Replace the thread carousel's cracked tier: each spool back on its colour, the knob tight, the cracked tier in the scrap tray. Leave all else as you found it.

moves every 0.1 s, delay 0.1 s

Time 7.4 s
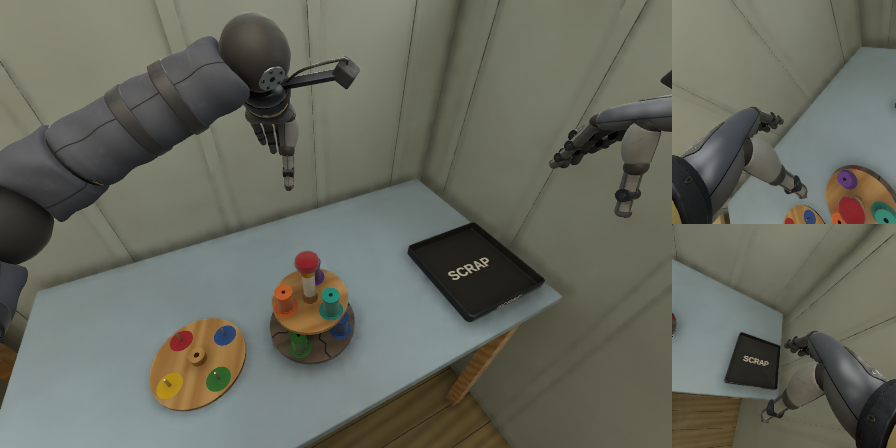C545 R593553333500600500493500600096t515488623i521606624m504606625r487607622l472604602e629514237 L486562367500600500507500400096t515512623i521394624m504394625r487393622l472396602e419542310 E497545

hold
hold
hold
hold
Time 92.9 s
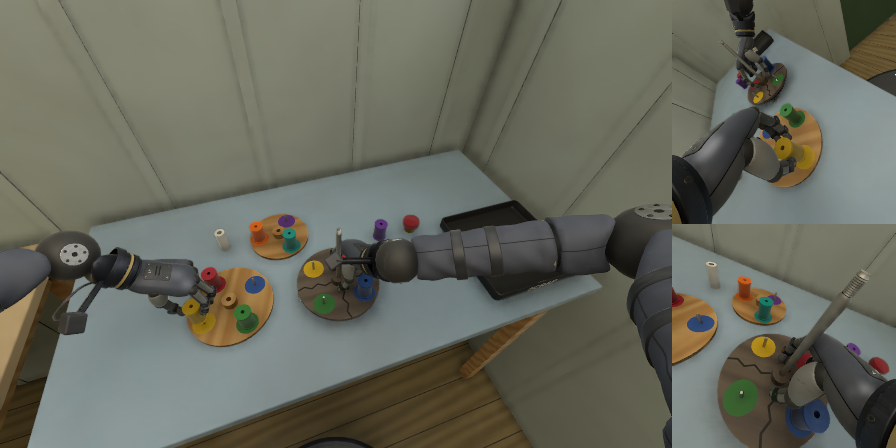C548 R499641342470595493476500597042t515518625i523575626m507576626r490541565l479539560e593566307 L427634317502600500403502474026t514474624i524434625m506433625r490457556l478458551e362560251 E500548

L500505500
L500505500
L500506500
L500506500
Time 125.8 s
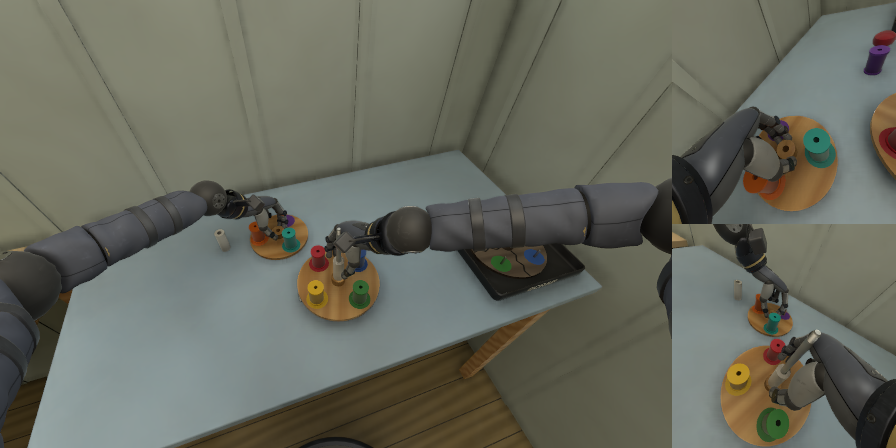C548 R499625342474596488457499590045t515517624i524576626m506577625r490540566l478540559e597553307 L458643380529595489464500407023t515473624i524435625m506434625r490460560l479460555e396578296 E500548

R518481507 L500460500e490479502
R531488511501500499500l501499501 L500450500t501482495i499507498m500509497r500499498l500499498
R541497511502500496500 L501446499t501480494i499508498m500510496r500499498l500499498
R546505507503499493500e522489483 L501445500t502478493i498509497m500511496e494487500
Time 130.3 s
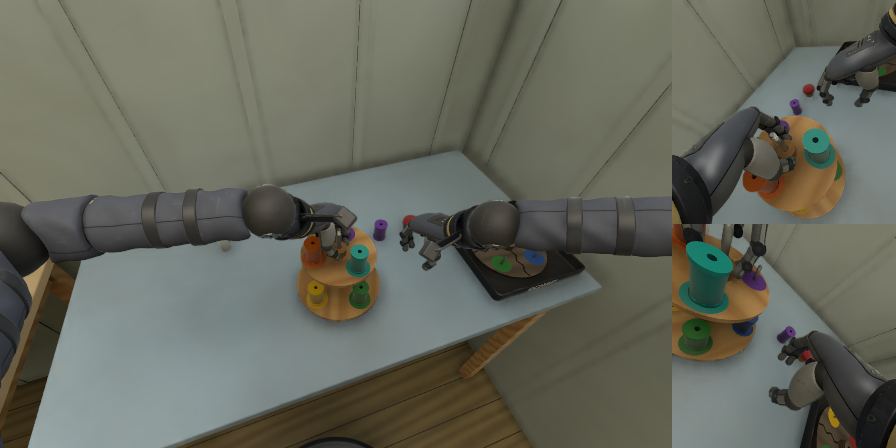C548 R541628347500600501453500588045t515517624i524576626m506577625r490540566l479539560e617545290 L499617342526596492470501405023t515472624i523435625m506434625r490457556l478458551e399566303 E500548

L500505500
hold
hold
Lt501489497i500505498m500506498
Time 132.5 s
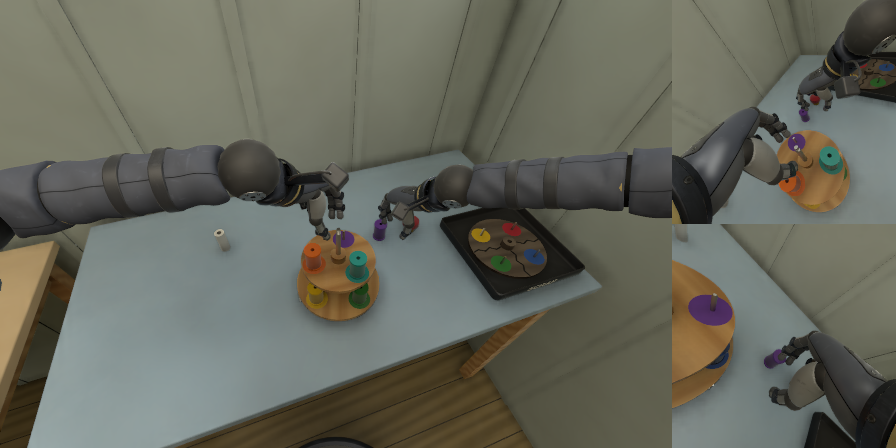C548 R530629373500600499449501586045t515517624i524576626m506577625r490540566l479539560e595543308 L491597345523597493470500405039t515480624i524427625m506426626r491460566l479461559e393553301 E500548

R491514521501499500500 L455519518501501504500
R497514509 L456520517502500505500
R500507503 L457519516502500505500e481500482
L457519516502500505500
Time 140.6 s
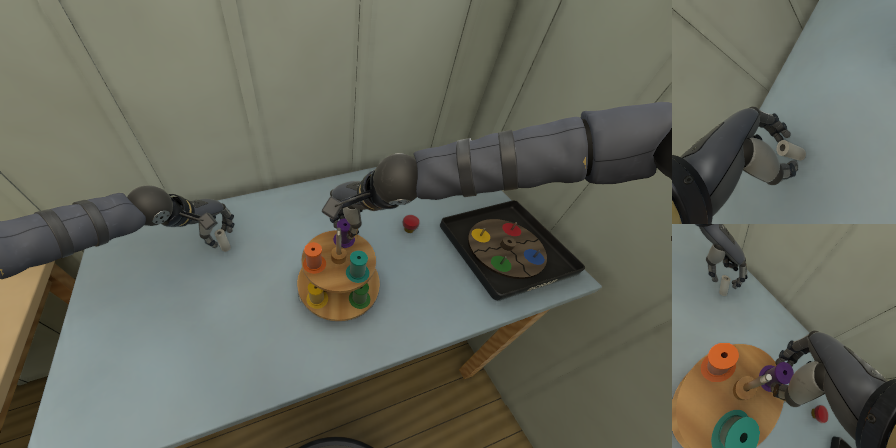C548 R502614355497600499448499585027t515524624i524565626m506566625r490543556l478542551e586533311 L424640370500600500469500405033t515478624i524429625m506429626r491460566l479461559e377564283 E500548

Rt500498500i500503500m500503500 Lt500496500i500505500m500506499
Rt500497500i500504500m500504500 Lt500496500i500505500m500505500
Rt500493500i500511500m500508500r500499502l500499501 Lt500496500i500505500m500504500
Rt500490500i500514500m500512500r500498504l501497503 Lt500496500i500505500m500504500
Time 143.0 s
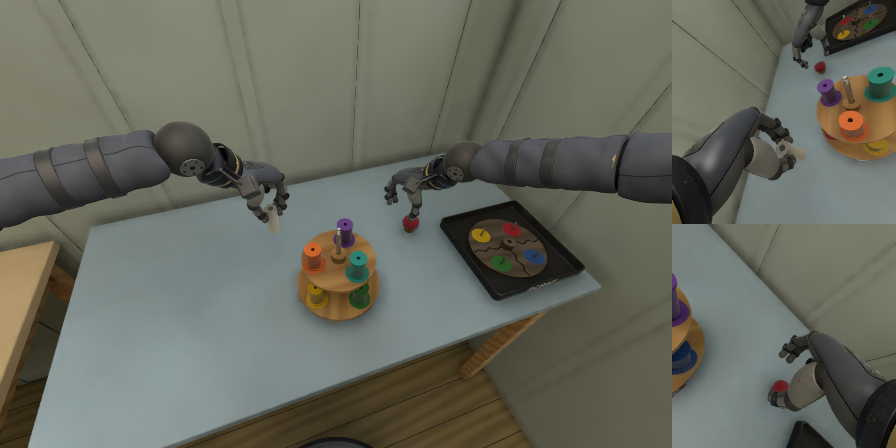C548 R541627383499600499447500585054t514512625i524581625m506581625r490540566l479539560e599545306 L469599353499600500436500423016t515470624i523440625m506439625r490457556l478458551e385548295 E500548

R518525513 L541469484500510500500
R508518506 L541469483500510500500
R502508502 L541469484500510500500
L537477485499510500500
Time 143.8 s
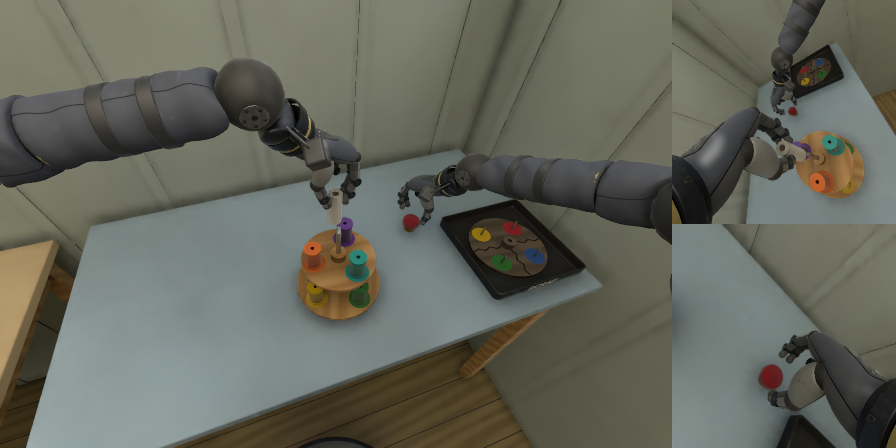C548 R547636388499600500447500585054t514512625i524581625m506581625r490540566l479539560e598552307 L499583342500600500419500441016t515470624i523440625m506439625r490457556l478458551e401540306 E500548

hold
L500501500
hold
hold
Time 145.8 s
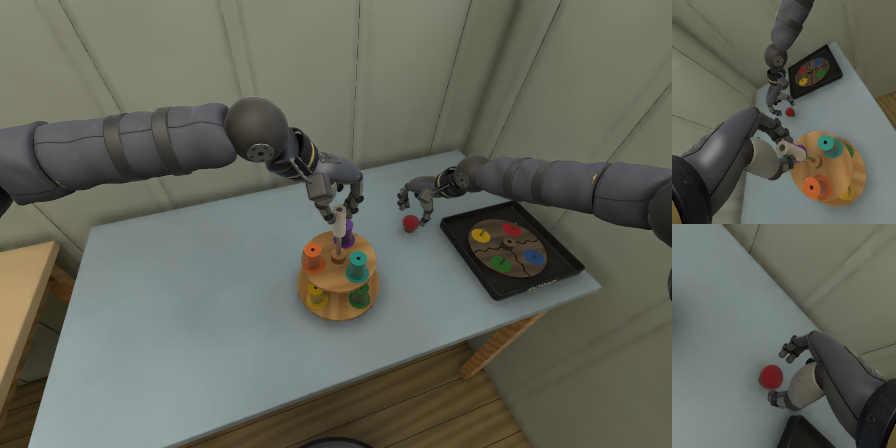C548 R548637388500600500447500585054t514512625i524581625m506581625r490540566l479539560e597554307 L499590342502600502419503442016t515470624i523440625m506439625r490457556l478458551e400546306 E500548

R500520499 L499534500
R500518500 L499534500t500486496
R500511500 L500526500
R500504500 L500514500
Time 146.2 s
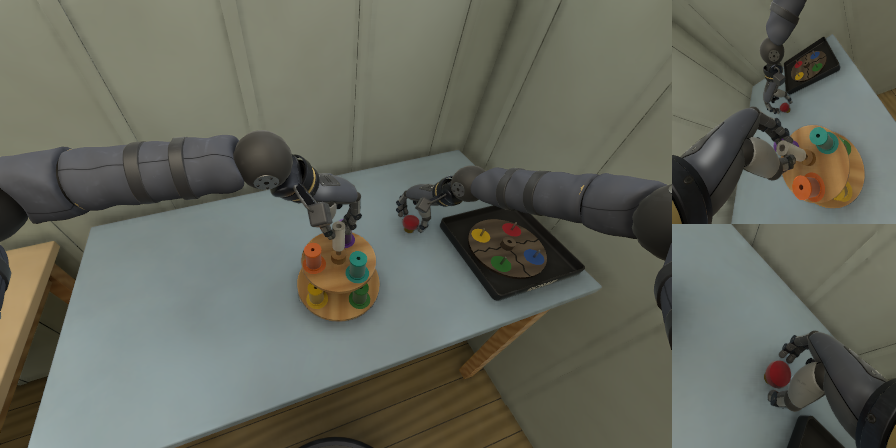C548 R548645387500600500447500585054t514512625i524581625m506581625r490540566l479539560e596558307 L499604342502600502419502442016t515470624i523440625m506439625r490457556l478458551e400553306 E500548

L500505499
hold
L500500500
hold
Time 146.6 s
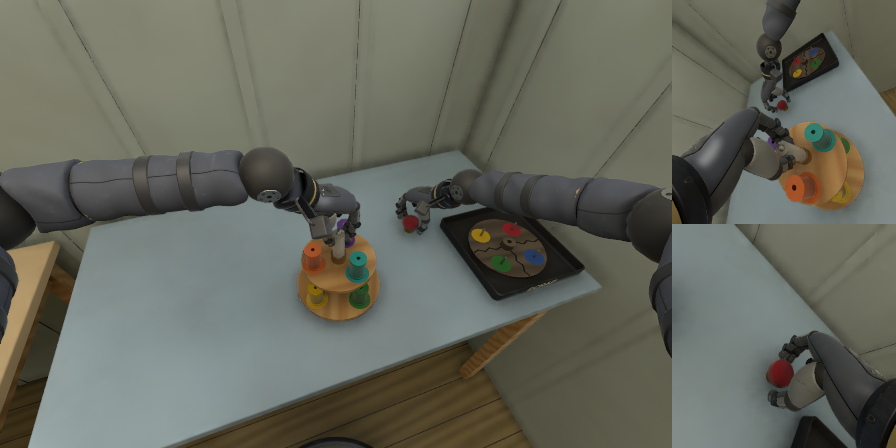C548 R548645388500600500447500585054t514512625i524581625m506581625r490540566l479539560e596559307 L499606342502600502419503442016t514470624i523440625m506439625r490457556l478458551e400554306 E500548

hold
hold
Rt501505500i500495500m500495500 Lt501493499i500503499m500504499
Lt500499500i500501500m500501500
Rt500505500i500495500m500495500 Lt500501500i500498500m500499500
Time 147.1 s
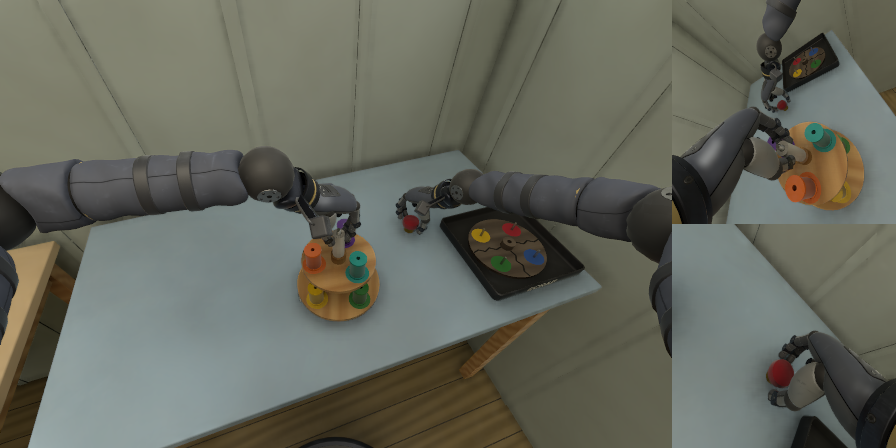C548 R548645388500600500447500585047t515515625i524578625m506577625r490540566l479539560e596559307 L499606342502600502419503442017t514471624i524440625m506438626r490457556l478458551e400554306 E500548

Rt500504500i500495500m500495500 Lt500502500i500497500m500497500
Rt500504500i500495500m500495500 Lt500503500i500496500m500496500
Rt500504500i500496500m500495500 Lt500508500i500490500m500491500r500501502l500501501
Ri499499500m500499499 Lt501515500i500483500m500484500r500503503l501502505
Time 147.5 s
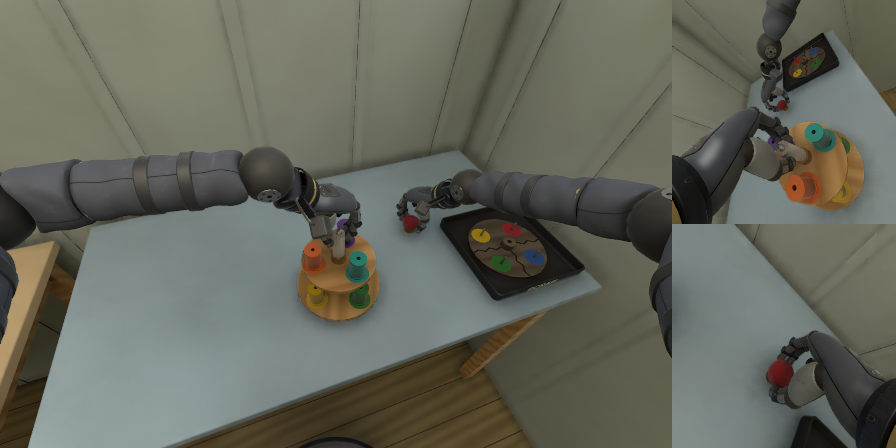C548 R548645388500600500447500585040t515518625i524573625m506573626r490540566l479539560e596559307 L499606342502600502419503442027t514475624i524434626m506433626r490457556l478459551e400554306 E500548

Rt501512498i499496500m500496499r500500498l500501498 Li500485500m500486500r500501505l500501504
Rt501520495i499492498m500492497r500500497l501500497 Lr500501503l501502504
Rt502522495i499490498m500490497r500500497l501500497 Lr500499504l500501504
Rt501522495i499488498m500487497r500500497l501500497 Lr500501505l501501504
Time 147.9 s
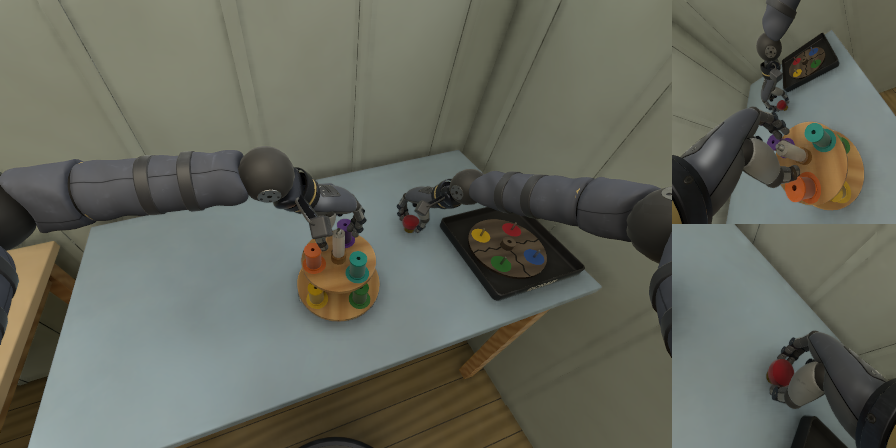C548 R548645388500600500447500585037t515521624i524573625m506573625r490540563l479539557e596559307 L499606342502600502419503442053t515488624i524420626m506419626r490459562l478461557e400554306 E500548

Rr500500497 Li500499500r500501505l500499503
R500495499r500500497l500500498 L500494499l500500502
R500487499r500500497l500500498 L500484499l500500501e501488501
R500474500 L495472500e496481499
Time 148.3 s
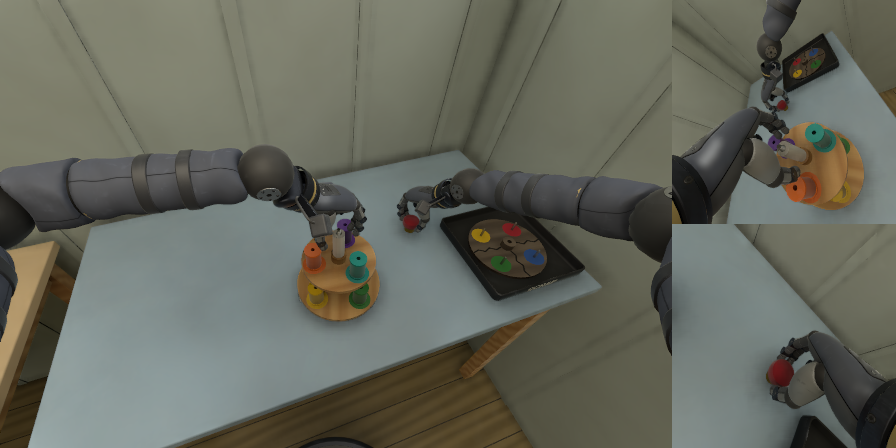C548 R548643387499600500447500585037t515520624i524572626m506572626r490540560l479539554e597557307 L499603342502600502419503442054t515488624i524419626m506419626r490460566l478461560e400552306 E500548

R499459500t502522495m500489496r500501497l500501498e508473497 L486463501
R496451496500498499500 L473465502499499501500
R489448491500495499500 L459477503
R480455482499491500500r500501499l500501499e509474492 L450490504499499500500
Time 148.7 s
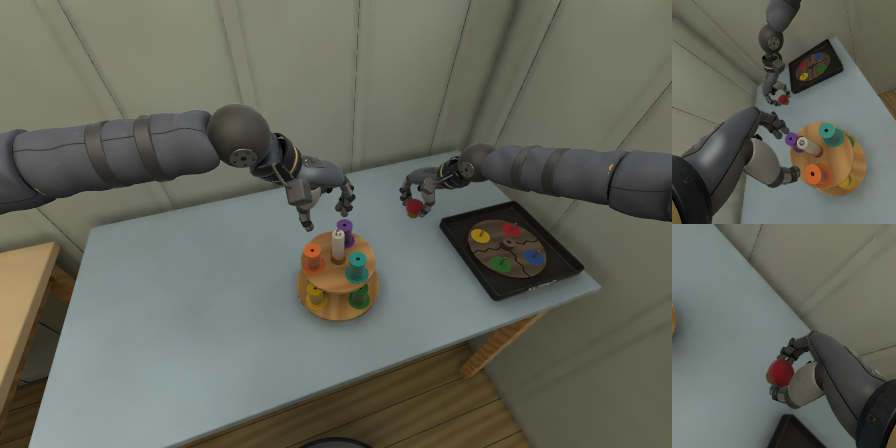C548 R546625386500600500445500583037t515520624i524572626m506572625r490541557l479540552e600546305 L488591343501600502419502441054t515488624i524419626m506419626r490460566l478461560e392545301 E500548

R472461475500487500500 L447495505500498500500
R467468470500484500500 L447497505
R465470469500483500500r499501499l500501499 L448497505499499501500
R465472468499483500500e501496499 L449497505499499501500e475499470
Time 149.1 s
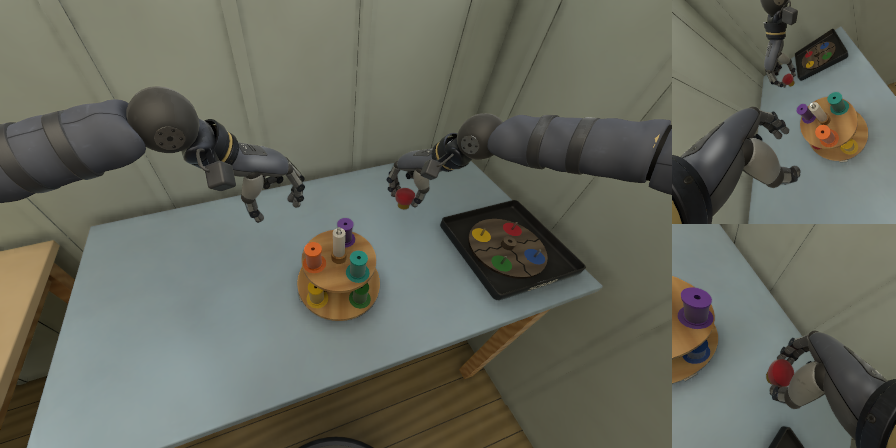C548 R531607372500600501426500567037t515520624i524572626m506572625r490542556l478542551e603537303 L463588345501600501421501439054t515488624i524419626m506419626r490460566l478461560e378546287 E500548

R464473467499482500500e497487500 L448498505499498501500
R465473467499482501500 L454498504
R464472468500483501500 L464498503499499501500
R465473468500483500500 L477499502
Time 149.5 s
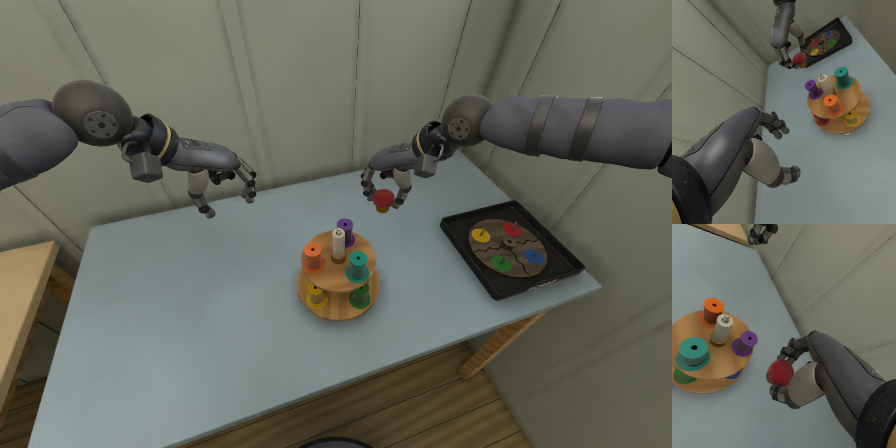C548 R518597360500600500413500549037t515520624i524572626m506572625r490542556l478542551e602533303 L446588346500600500422500438054t515488624i524419626m506419626r490460566l478461560e371546276 E500548

R465473468499483500500
R466475468499483500500e487490506
R467480470500484500500e485491507
R473492475500487500500e487496507 L500499500
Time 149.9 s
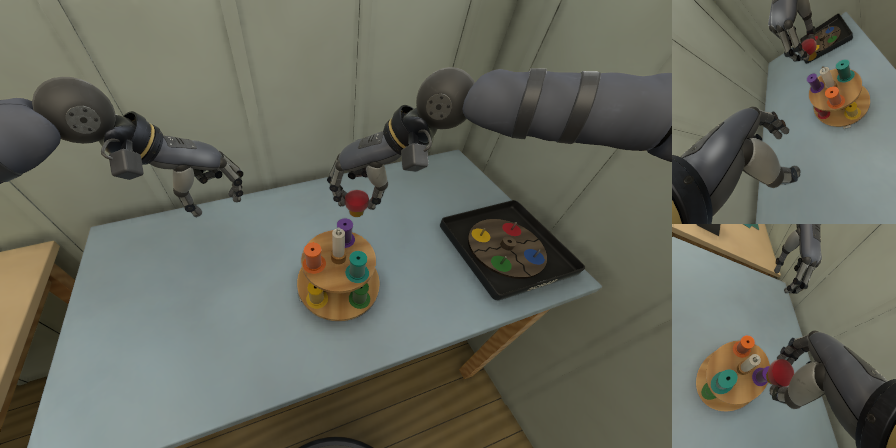C548 R502587345501600501403500523037t515520624i524572626m506572625r490542556l478542551e596528305 L444587346499600500422500438054t515488624i524419626m506419626r490460566l478461560e370546275 E500548

R483506485499492501500e492504506
R493512494499486501500e496523508 L500500500
R499509499500470500500e492545513
R501503501500456500500
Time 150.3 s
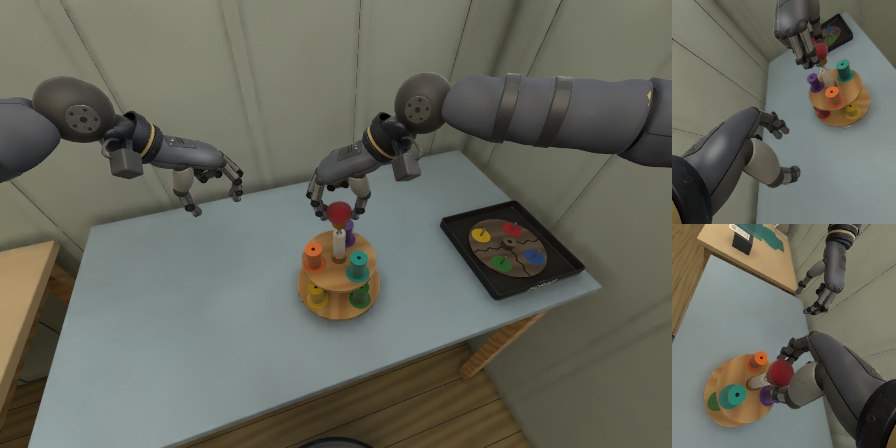C548 R499590342500600500400500499037t515520624i524572626m506572625r490542556l478542551e593538309 L444587346499600500422500438054t515488624i524419626m506419626r490460566l478461560e370546275 E500548

R501501501499449500500
R499499500500445500500
R498499499500444500500e451506516
R499500499500444500500e445495515
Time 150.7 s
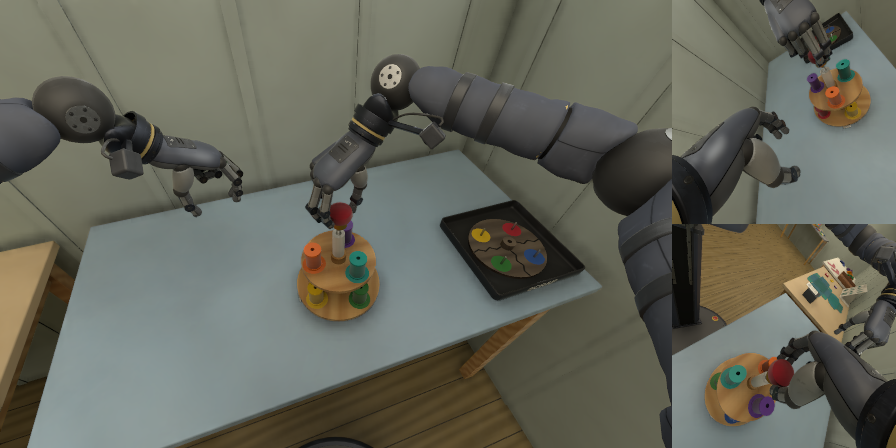C548 R499590342500600500430500429037t515520624i524572626m506572625r490542556l478542551e576546316 L444587346499600500422499438054t515488624i524419626m506419626r490460566l478461560e370546275 E500548

R500500500500444499500
R500499500501445499500e447490506
R500500500501445499500t503522495i498489497r500501500e450481502
R500498501501450499500e459475498
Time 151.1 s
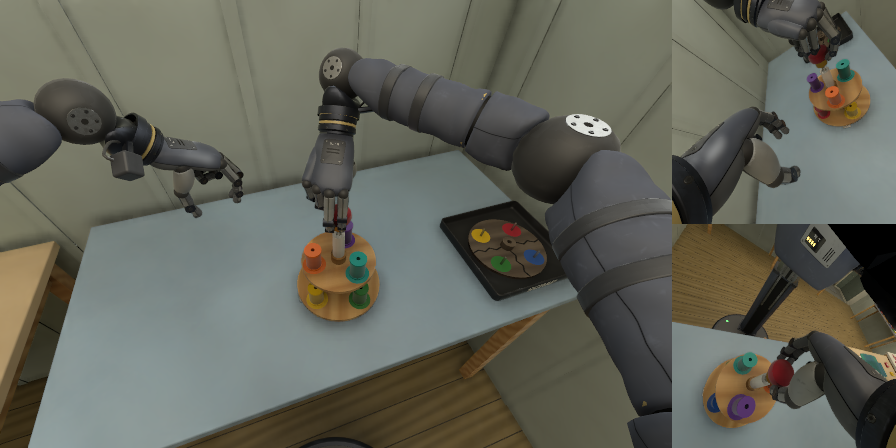C548 R499590342499600500504500400037t515520624i524572626m506572625r490542556l478542551e555542319 L444588346499600500422499438054t515488624i524419626m506419626r490460566l478461560e370546275 E500548

R500498500500466499500e473480497
R501499500501483499500
R502500501501493499500e495492498
hold
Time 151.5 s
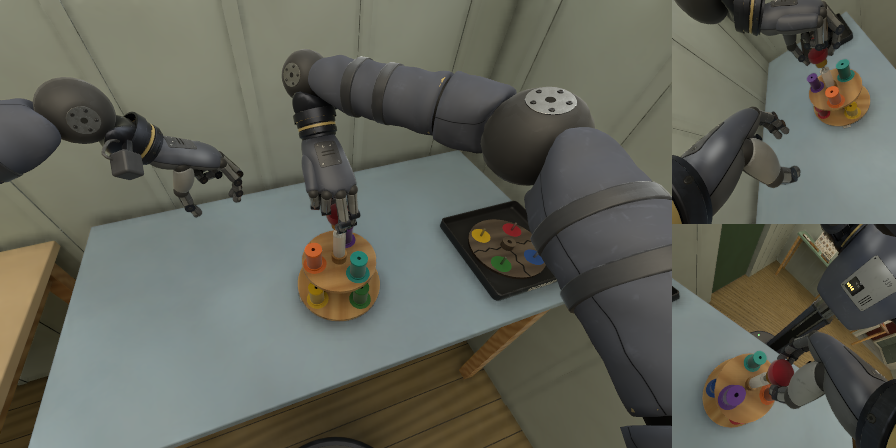C548 R499590342500600500537500407037t516520624i524572625m506572625r490543556l478542551e547537318 L444588346499600500422500438054t515488624i524419626m506419626r490460566l478461560e370546275 E500548

hold
R500499500500500500500
hold
hold
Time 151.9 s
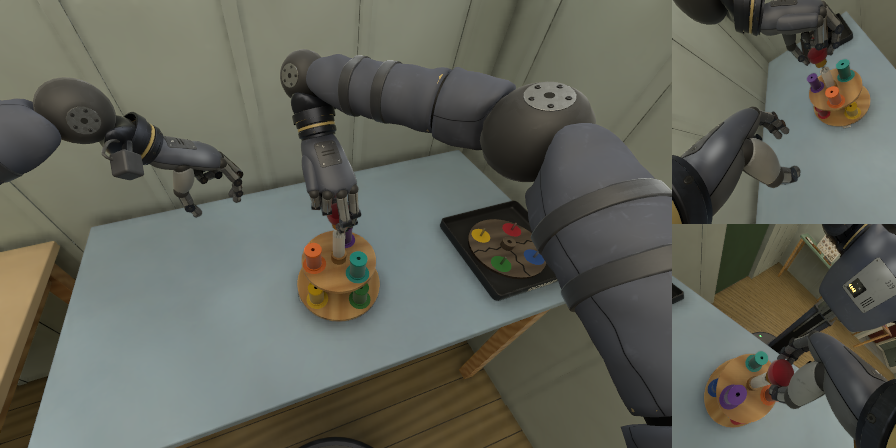C548 R499590342500600500537500407037t516520624i524572625m506572625r490543556l478542551e547536318 L444588346500600500422500438054t515488624i524419626m506419626r490460566l478461560e370546275 E500548

hold
R500500500
R500501500
R500502500
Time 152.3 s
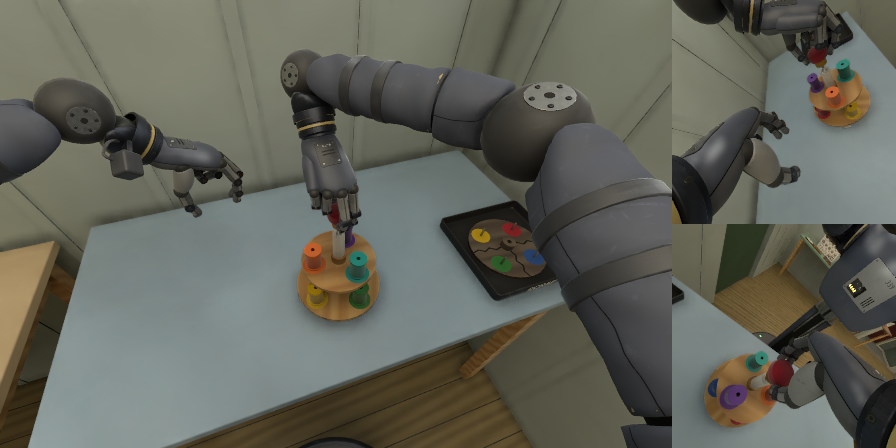C548 R499591342500600500537500407037t516520624i524572625m506572625r490543556l478542551e547536318 L444588346499600500422500438054t515488624i524419626m506419626r490460566l478461560e370546275 E500548

R500503500499500500500
R500504500t501522495
R500505499
R500505499
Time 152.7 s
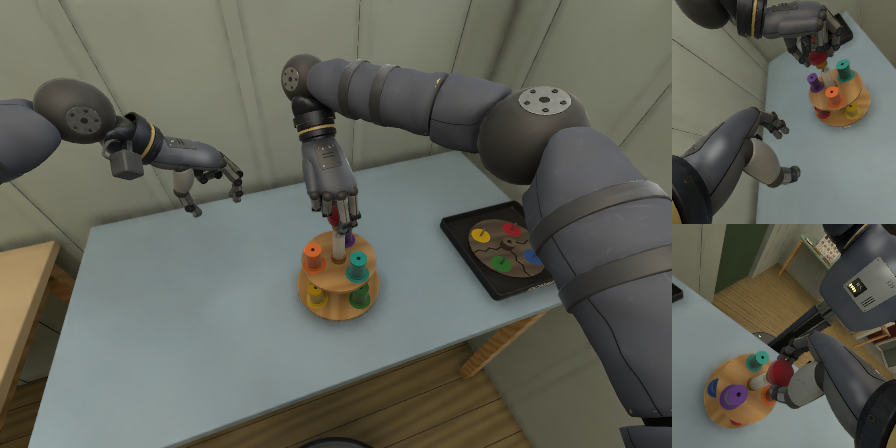C548 R499592342500600499537499407037t516520624i524572625m506572625r490543556l478542551e547538318 L444588346499600500422500438054t515488624i524419626m506419626r490460566l478461560e370546275 E500548

R500505500
R500504500
R500504499
R500505499
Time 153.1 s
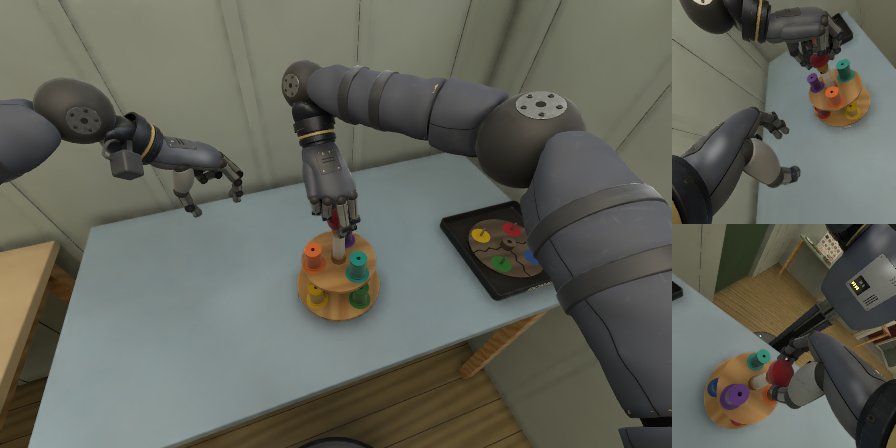C548 R499594342500600499537499407037t516520624i524572625m506572625r490543556l478542551e547539318 L444588346499600500422500438054t515488624i524419626m506419626r490460566l478461560e370546275 E500548

hold
R501501500
hold
hold
R501499500501505500500e503496500
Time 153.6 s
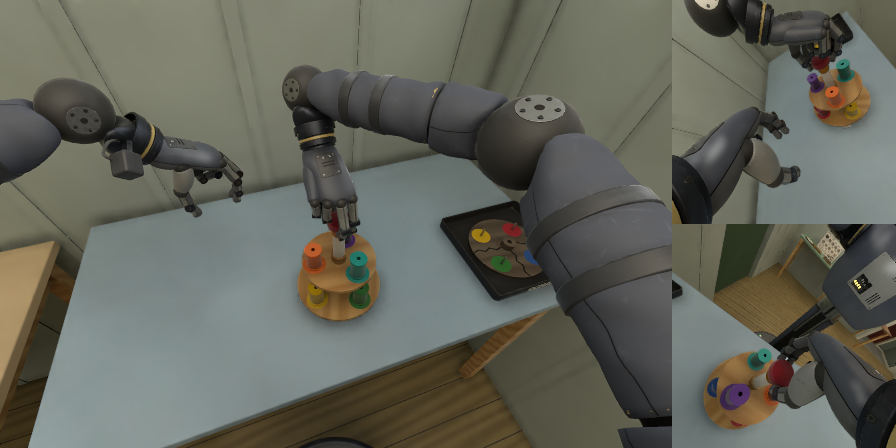C548 R499595342500600499536499407037t515520624i524572625m506572625r490543556l478542551e547539318 L444588346500600500422500438054t515488624i524419626m506419626r490460566l478461560e370546275 E500548

R501499500501512500500
R501499500501529500500
R501500500501545500500e533500501
R501500500500553500500
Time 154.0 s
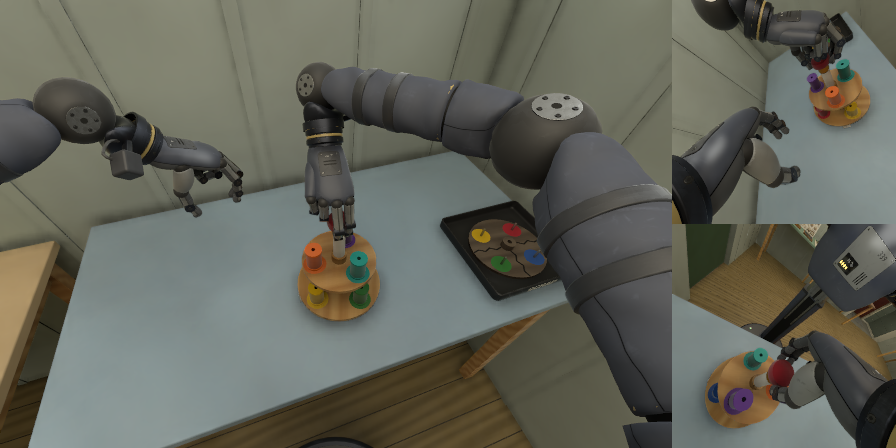C548 R499595342501600501488501401037t515520624i524572625m506572625r490543556l478542551e555539318 L444588346500600500422500438054t515488624i524419626m506419626r490460566l478461560e370546275 E500548

R501499500500554501500e549496496
R501499500500554501500
R501500500501555501500e553489487
R501499500501555500500
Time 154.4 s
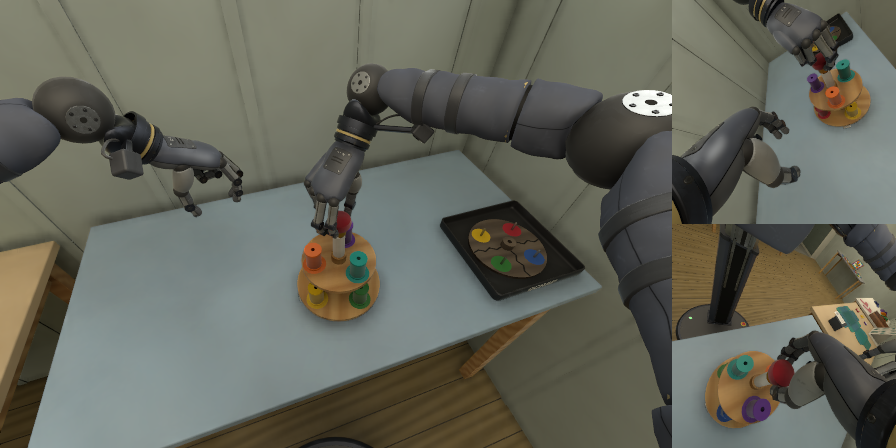C548 R499595342501600500421501439037t514520624i524572625m506572625r490543556l478542551e576536315 L444588346500600500422500438054t515488624i524419626m506419626r490460566l478461560e370546275 E500548

R501499500500554500500e542478481
R501500500500552501500
R501499500501551501500e518458480
R501499499501547500500
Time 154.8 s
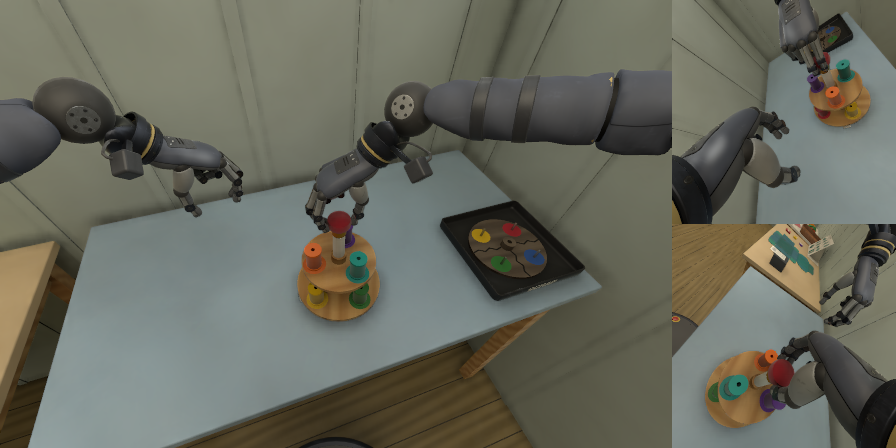C548 R499595342500600500401501510037t515520624i524572625m506572625r490543556l478542551e588524308 L444588346499600500422499438054t515488624i524419626m506419626r490460566l478461560e370546275 E500548

R500500499501543500500e474431479
R499500499501538500500
R500499499501527500500
R501499500500517500500e459463483
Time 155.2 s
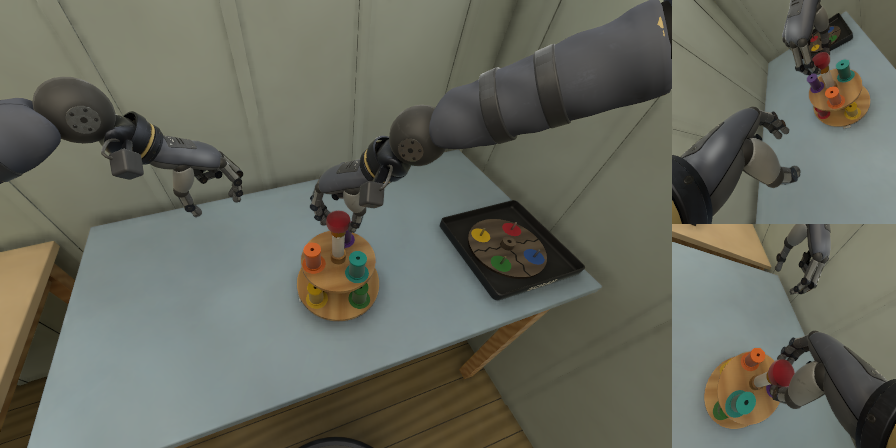C548 R499595342500600500415500553037t514520624i524572625m506572625r490543556l478542551e573497299 L444588346499600500422499438054t515488624i524419626m506419626r490460566l478461560e370546275 E500548

R501499500500513499500e474480489
R502499499500512499500e484488493
R501500499500512500500e493495497
R501500499500512500500
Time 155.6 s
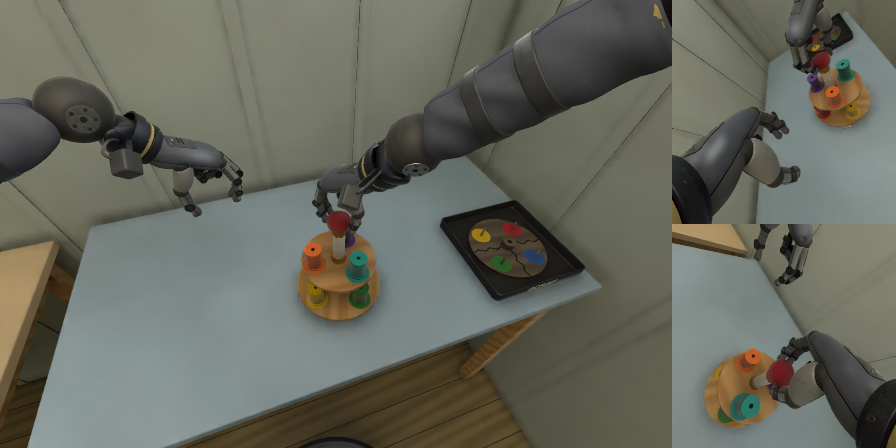C548 R499595342500600500427500568037t515520624i524572625m506572625r490543556l478542551e566492296 L444588346500600500422500438054t515488624i524419626m506419626r490460566l478461560e370546275 E500548

R501499499500513500500
R501499499500513500500
R501500499500516500500
R500500499500530500500e502512510
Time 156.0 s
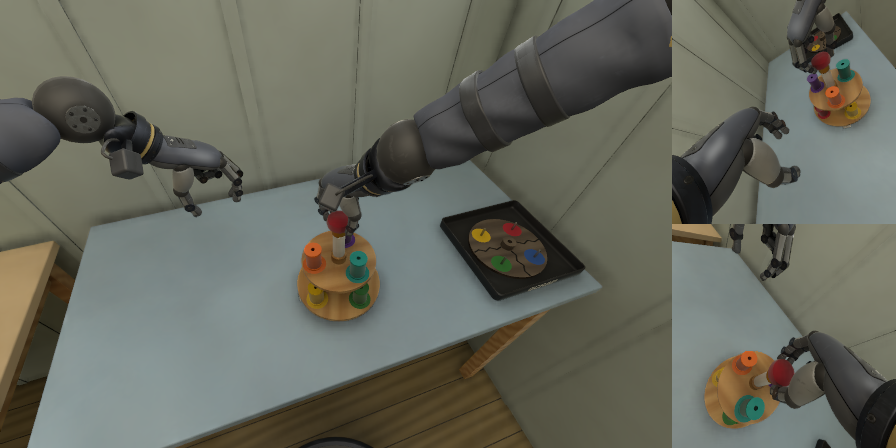C548 R499595342500600500440500580037t515520625i524572625m506572625r490543556l478542551e569495297 L444588346499600500422500438054t515488624i524419626m506419626r490460566l478461560e370546275 E500548

R500500499500544500500e500522518
R500500500500551500500e495533525
R500500500500554500500e488542529
R500499500500555500500e477539526
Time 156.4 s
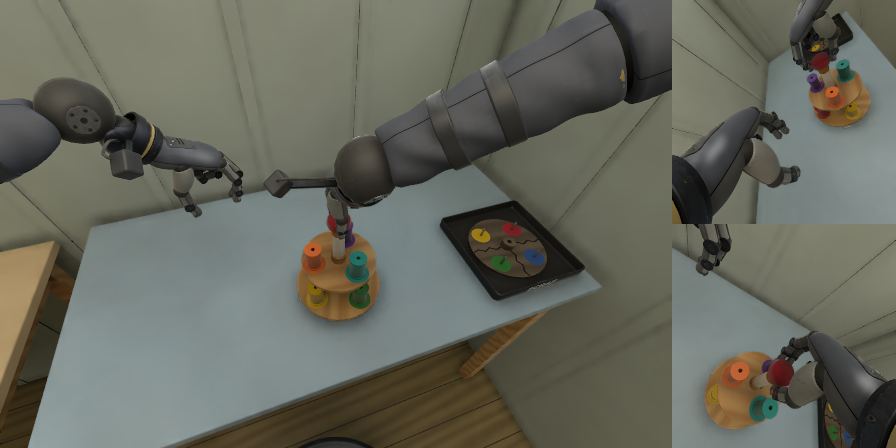C548 R499595342499600500507500600037t515520625i524572625m506572625r490543556l478542551e567507307 L444588346499600500422499438054t515488624i524419626m506419626r490460566l478461560e370546275 E500548

R501500500500555499500
R500500500499554499500
R500499499499554500500
R500500499500554500500
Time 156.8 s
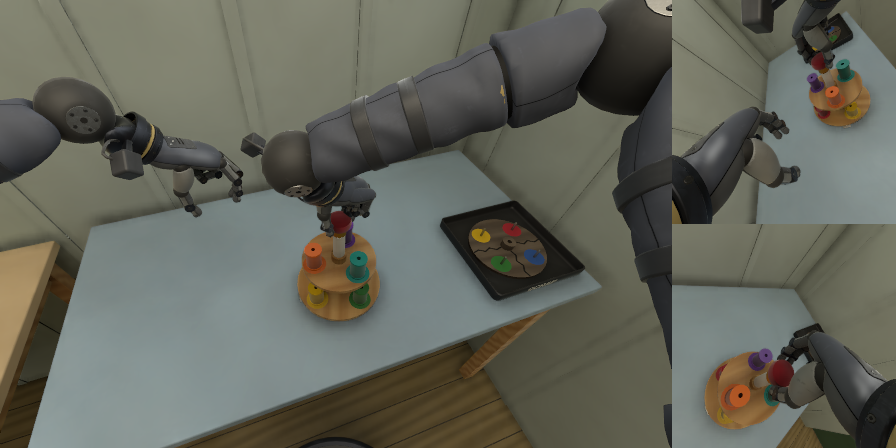C548 R499596342500600500576500565037t515520625i524572625m506572625r490543556l478542551e553516313 L444588346500600500422500438054t515488624i524419626m506419626r490460566l478461560e370546275 E500548

R500499500500554500500e476532510
R500499500500552500500e487546513
R501500499499548500500e487529507
R501499500500533500500e487504500
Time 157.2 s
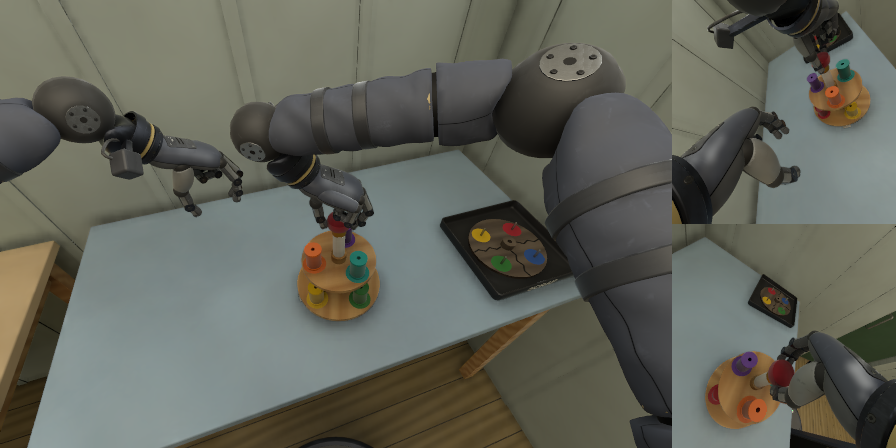C548 R499595342500600500600500495037t514520625i524572625m506572625r490543556l478542551e545530316 L444588346499600500422499438054t515488624i524419626m506419626r490460566l478461560e370546275 E500548

R500499500501515500500
Rt504522495i499490498m499489497
hold
Rt503520495i499491498m500490497
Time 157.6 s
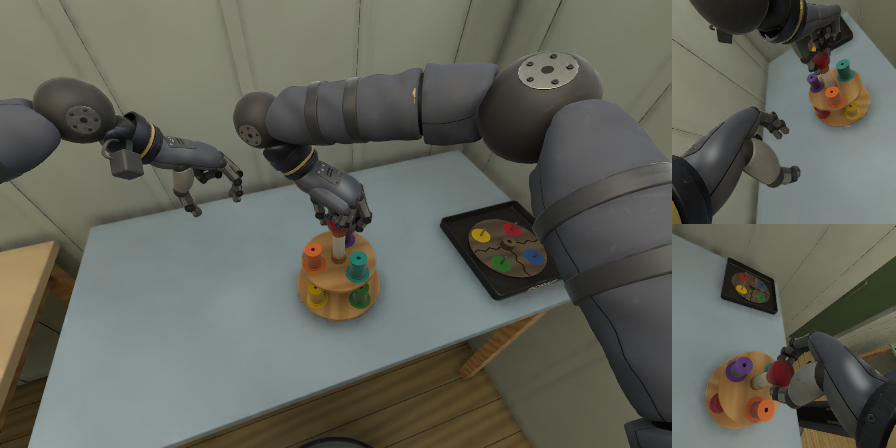C548 R499596342500600501598500482037t515520625i524572625m505571625r490543556l478542551e543529316 L444588346499600500422500438054t515488624i524419626m506419626r490460566l478461560e370546275 E500548

R500499500499499500500t501509499i500496500m500496499
Rt499500500i500501500m501500500
R501499500500497500500t499498500i500502500m500502500e502503501
R501499500500494500500t500497500i500503500m500503500e505506502
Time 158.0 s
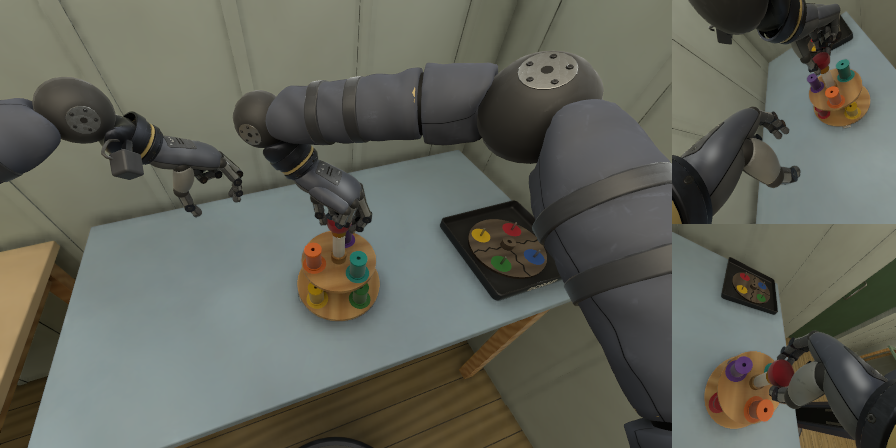C548 R499595342500600500599500484041t515518625i524574625m506573626r490543556l478542551e543529316 L444588346499600500422500438054t515488624i524419626m506419626r490460566l478461560e370546275 E500548

R500499500500479500500t500497500i500503500m500504500
R500499500500460500500t500495500i500505500m500506500r500499502l500499501
R500499499500448500500t500497500r500500504l501498505
R501500499500445500500r500499504l500498504e527481496
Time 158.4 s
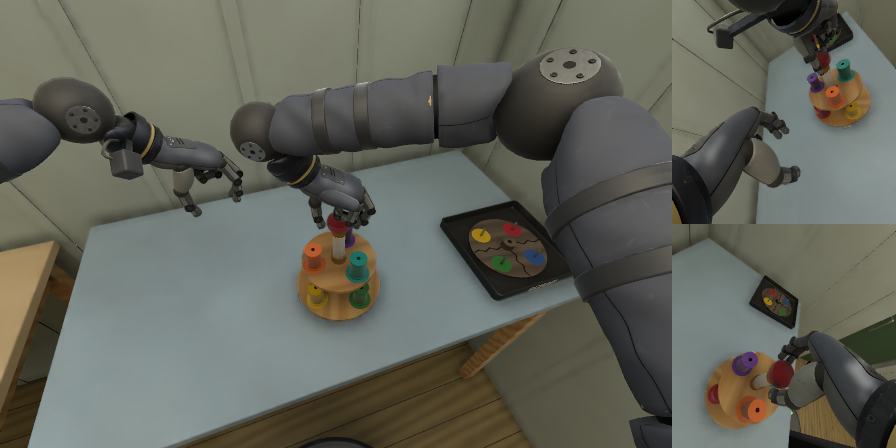C548 R499595342500600500590500543051t515513625i524579625m506580626r490542559l478540554e550527316 L444588346500600500422500438054t515488624i524419626m506419626r490460566l478461560e370546275 E500548

R501500499500445500500m501501500r500498506l501498504
R501500499500445500500t500501500l501499504
R500500500500445500500r500500503l501500504e543492493
R500500500500446500500r500500502
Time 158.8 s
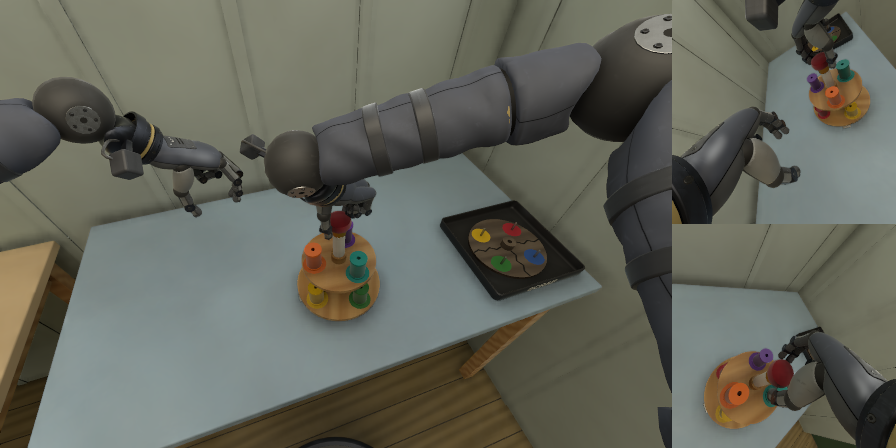C548 R499595342501600500530500595051t515514625i524579625m507580626r490541564l479539558e565521314 L444588346500600500422500438054t515488624i524419626m506419626r490460566l478461560e370546275 E500548

R500500499500446500500r500500502e550500489
R501500499499445500500l500500501
R501499500500448500500e545507486
R501500501500453501500
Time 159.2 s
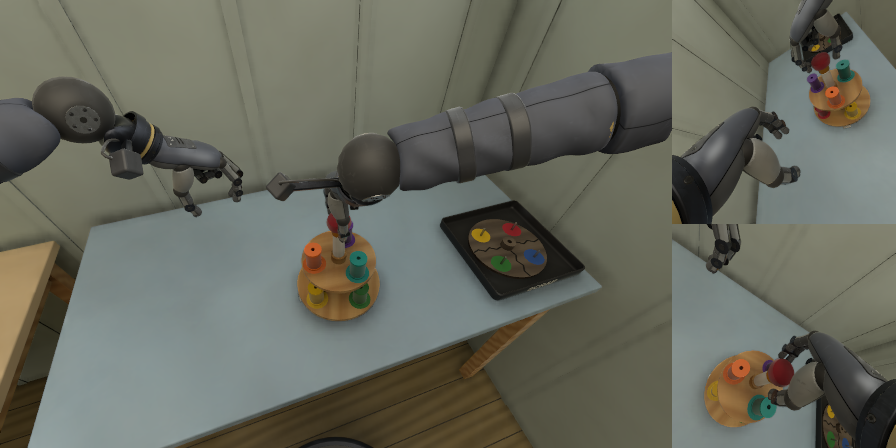C548 R499595342501600501455500589051t515514625i524579625m507580626r490541566l478539560e585523309 L444587346499600500422500438054t515488624i524419626m506419626r490460566l478461560e370546275 E500548

R500500501499457501500
R500500501499462501500e517505493
R500500501500466501500
R500500501500467500500
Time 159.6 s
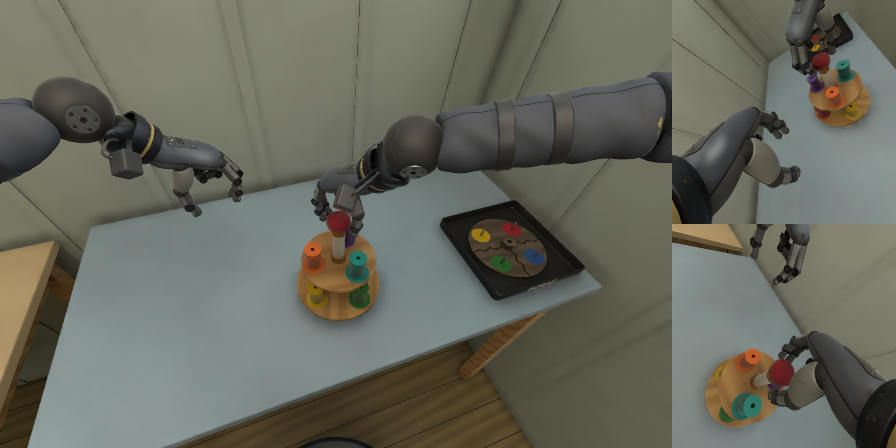C548 R499595342500600500418500557051t515514625i524579625m507580626r490541566l478539560e593525306 L444588346500600500422500438054t515488624i524419626m506419626r490460566l478461560e370546275 E500548

R500500501500465500500e507535505
R500500501500464500500e505546507
R502501501500463500500
R501501501500458500500
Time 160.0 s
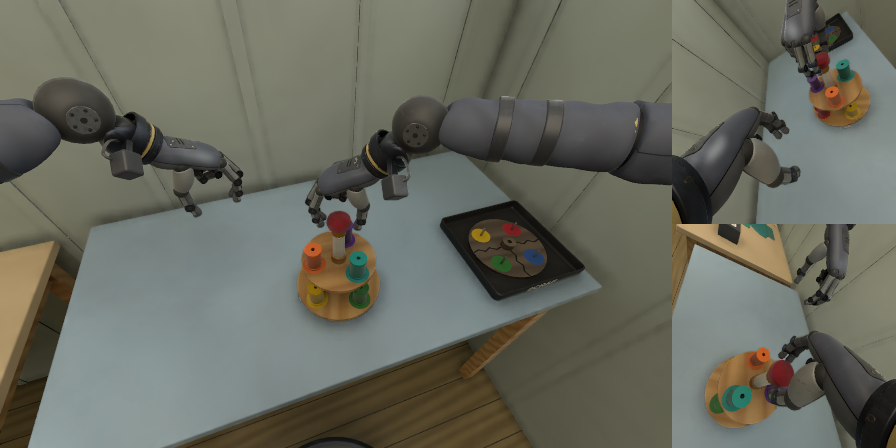C548 R499595342500600500400500509051t515514625i524579625m507580626r490541566l478539560e594540308 L444588346499600500422499438054t515488624i524419626m506419626r490460566l478461560e370546275 E500548

R499500500500452500500e473522515
R499500499500448500500
R499500500500446500500e456509518
R500501500500445500500
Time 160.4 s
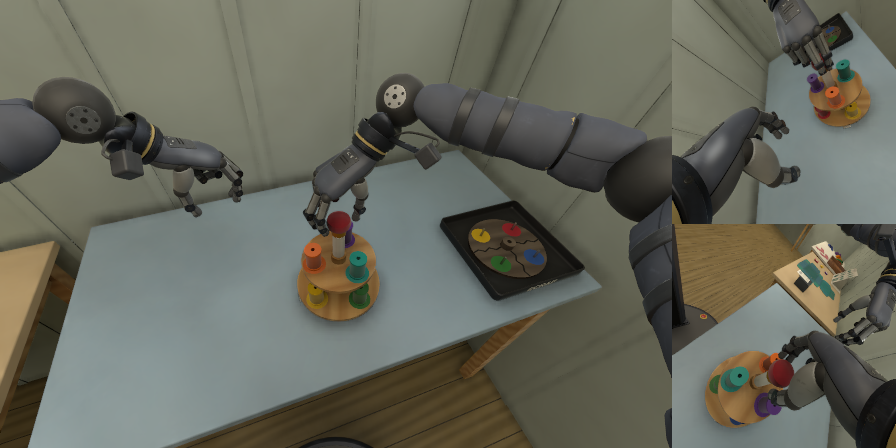C548 R499595342500600500420500440051t515514625i524579625m507580626r490541566l478539560e580548315 L444588346499600500422500438054t515488624i524419626m506419626r490460566l478461560e370546275 E500548

R500500500500445499500e446499514
R500500499501445499500
R499499500501444499500e447491505
R500500500501444499500e451479502
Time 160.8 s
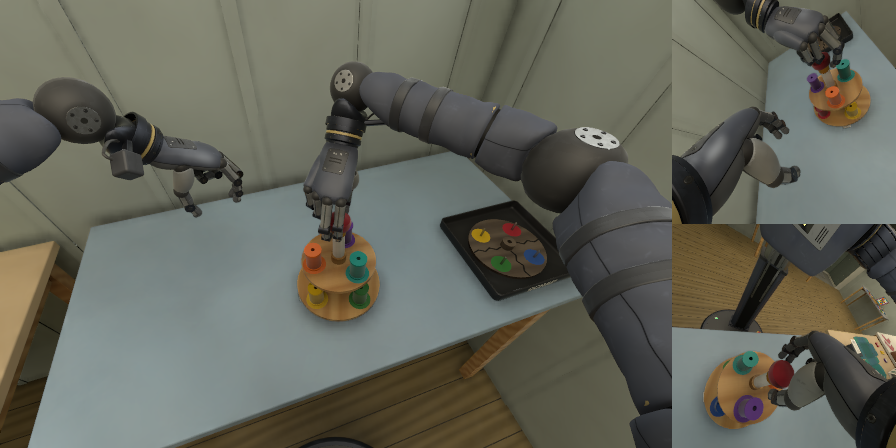C548 R499595342499600499499499400051t515514625i524579625m507580626r490541566l478539560e558547319 L444588346499600500422499438054t515488624i524419626m506419626r490460566l478461560e370546275 E500548

R500499500501445499500e458471498
R501499501501461499500
R501499501501483499500
R502500501
